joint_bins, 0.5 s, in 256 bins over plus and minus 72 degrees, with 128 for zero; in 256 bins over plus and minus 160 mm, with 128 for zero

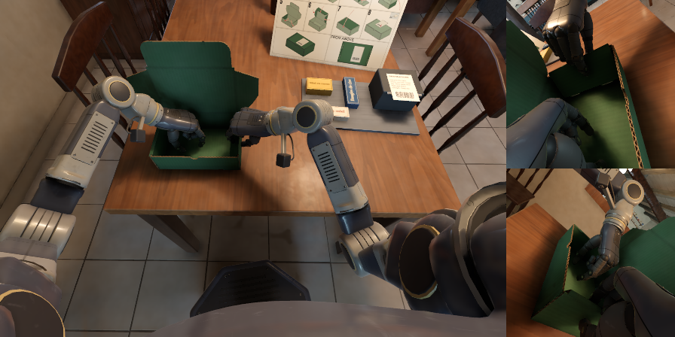R joints 28 20 -39 100 51 -73 -51, 482 -32 812, 25 23 -94, 35 89 31, 4, tips 15 34 122, 16 62 124, 7 43 68, -10 41 61, -21 40 55. L joints 34 51 -61 71 77 -81 -55, 515 104 778, -7 -2 -100, -18 98 -1, 22, tips 15 -21 125, 15 -73 125, 7 -44 74, -10 -40 66, -22 -39 60. Torso joints 494. Base. Head -9 60. Camera 95 -11 1338, 49 -8 -87, -16 -99 0

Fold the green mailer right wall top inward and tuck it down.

128 129 127 128 125 126 129 0 128 131 127 129 121 124 128 128 128 128 129 127 128 128 128 128 128 128 128 128 128 128 65 128 128 128 128 128 128 128 128 128 128 128 128 128 128 128 128 128 128 128 128 128
